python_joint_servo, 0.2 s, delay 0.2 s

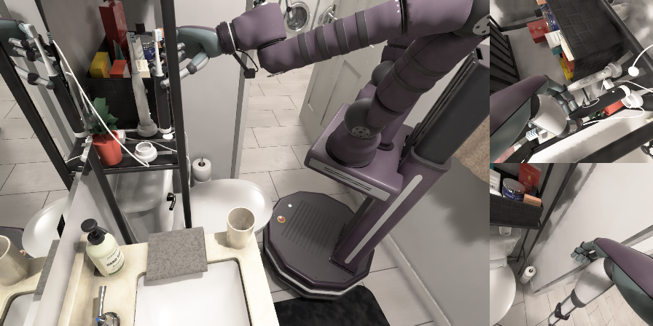R joints -54 10 -3 102 -45 65 63, 488 31 1255, 0 0 -100, 100 0 0, 114, tips 15 -24 137, 21 109 141, 4 109 141, -13 110 136, -28 111 118. L joints 7 -19 -21 131 -137 24 41, 463 579 1209, 17 90 -39, -98 21 6, 16, tips 17 -29 141, 23 -61 139, 4 -58 137, -9 -32 70, -22 -32 63. Torso joints 518. Camera 57 932 1471, 33 -64 -69, -84 -54 10
right.servo_j([-0.943, 0.170, -0.045, 1.773, -0.778, 1.132, 1.101])
right.gripper.move(0.114)
right.move_thumb(0.015, -0.024, 0.137)
right.move_index(0.021, 0.109, 0.141)
right.move_middle(0.004, 0.109, 0.141)
right.move_ring(-0.013, 0.110, 0.136)
right.move_little(-0.028, 0.111, 0.118)
left.servo_j([0.128, -0.325, -0.374, 2.289, -2.390, 0.423, 0.710])
left.gripper.move(0.016)
left.move_thumb(0.017, -0.029, 0.141)
left.move_index(0.023, -0.061, 0.139)
left.move_middle(0.004, -0.058, 0.137)
left.move_ring(-0.009, -0.032, 0.070)
left.move_little(-0.022, -0.032, 0.063)
torso.move(0.518)

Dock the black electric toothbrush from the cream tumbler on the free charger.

left.servo_j([0.014, -0.238, -0.625, 2.137, -2.636, 0.300, 0.877])
left.gripper.move(0.001)
left.move_thumb(0.018, -0.041, 0.137)
left.move_index(0.021, -0.055, 0.137)
left.move_middle(0.004, -0.052, 0.134)
left.move_ring(-0.009, -0.032, 0.069)
